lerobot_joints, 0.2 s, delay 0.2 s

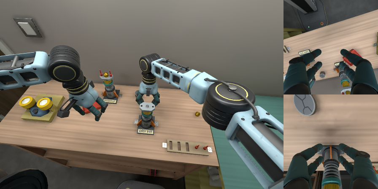R joints 77 -10 -98 37 95 -86 134, 498 41 928, -22 -2 -97, 6 -100 0, 38, tips 18 -27 131, 19 27 131, -19 27 131, -19 -27 131. L joints 102 72 -103 136 92 -86 -40, 346 232 1056, 0 0 -100, 23 97 0, 46, tips 19 31 131, 19 -31 131, -19 -31 131, -19 31 131. Torso joints 789. Base. Camera 128 14 1482, 60 9 -79, 15 -99 0
{"right_j1.pos": 77.2, "right_j2.pos": -10.3, "right_j3.pos": -97.6, "right_j4.pos": 37.0, "right_j5.pos": 95.4, "right_j6.pos": -86.0, "right_j7.pos": 133.9, "right_grip.pos": 34, "right_thumb_x.pos": 18.4, "right_thumb_y.pos": -27.0, "right_thumb_z.pos": 131.3, "right_index_x.pos": 18.6, "right_index_y.pos": 27.2, "right_index_z.pos": 131.4, "right_middle_x.pos": -18.6, "right_middle_y.pos": 27.0, "right_middle_z.pos": 131.1, "right_ring_x.pos": -18.6, "right_ring_y.pos": -27.0, "right_ring_z.pos": 131.0, "left_j1.pos": 102.2, "left_j2.pos": 72.0, "left_j3.pos": -102.7, "left_j4.pos": 135.6, "left_j5.pos": 91.7, "left_j6.pos": -86.5, "left_j7.pos": -40.3, "left_grip.pos": 41, "left_thumb_x.pos": 18.7, "left_thumb_y.pos": 31.2, "left_thumb_z.pos": 130.8, "left_index_x.pos": 18.6, "left_index_y.pos": -30.7, "left_index_z.pos": 130.5, "left_middle_x.pos": -18.6, "left_middle_y.pos": -30.8, "left_middle_z.pos": 130.6, "left_ring_x.pos": -18.6, "left_ring_y.pos": 30.9, "left_ring_z.pos": 130.5, "t1.pos": 789.3, "forward.pos": 0.0, "left.pos": 0.0, "turn_left.pos": 0.0}

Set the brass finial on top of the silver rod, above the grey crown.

{"right_j1.pos": 78.5, "right_j2.pos": -3.9, "right_j3.pos": -98.5, "right_j4.pos": 44.5, "right_j5.pos": 92.3, "right_j6.pos": -86.6, "right_j7.pos": 114.8, "right_grip.pos": 34, "right_thumb_x.pos": 18.4, "right_thumb_y.pos": -26.6, "right_thumb_z.pos": 130.8, "right_index_x.pos": 18.6, "right_index_y.pos": 27.3, "right_index_z.pos": 131.3, "right_middle_x.pos": -18.6, "right_middle_y.pos": 27.5, "right_middle_z.pos": 131.0, "right_ring_x.pos": -18.6, "right_ring_y.pos": -27.5, "right_ring_z.pos": 130.9, "left_j1.pos": 102.2, "left_j2.pos": 71.9, "left_j3.pos": -102.7, "left_j4.pos": 135.6, "left_j5.pos": 91.7, "left_j6.pos": -86.5, "left_j7.pos": -40.2, "left_grip.pos": 41, "left_thumb_x.pos": 18.7, "left_thumb_y.pos": 31.2, "left_thumb_z.pos": 130.8, "left_index_x.pos": 18.6, "left_index_y.pos": -30.8, "left_index_z.pos": 130.6, "left_middle_x.pos": -18.6, "left_middle_y.pos": -30.8, "left_middle_z.pos": 130.6, "left_ring_x.pos": -18.6, "left_ring_y.pos": 30.8, "left_ring_z.pos": 130.6, "t1.pos": 789.3, "forward.pos": -0.1, "left.pos": 0.0, "turn_left.pos": 0.0}
